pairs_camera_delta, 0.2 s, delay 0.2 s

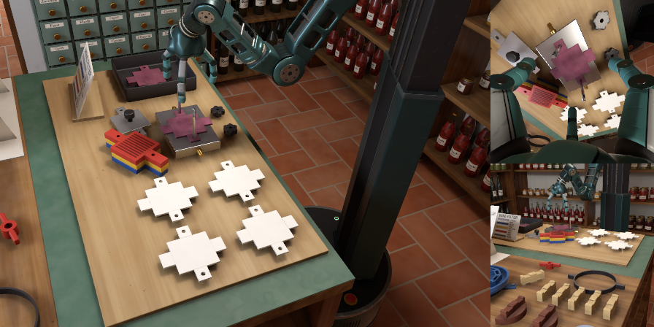R -154 -214 1275, -6 75 65, 82 41 -40, 125, tips 0 -71 153, 61 35 153, -61 35 153. Base. Camera 856, 6 -76 -65

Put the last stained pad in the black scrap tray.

position x=+6 y=+12 z=-1 rotation rx=+0.0 ry=+0.1 rz=-0.1 grip=+19 thumb thumb_x=+0 thumb_y=-10 thumb_z=-1 index index_x=+8 index_y=+5 index_z=-1 middle middle_x=-8 middle_y=+5 middle_z=+0 | base forward=+0 left=+0 turn_left=+0.0
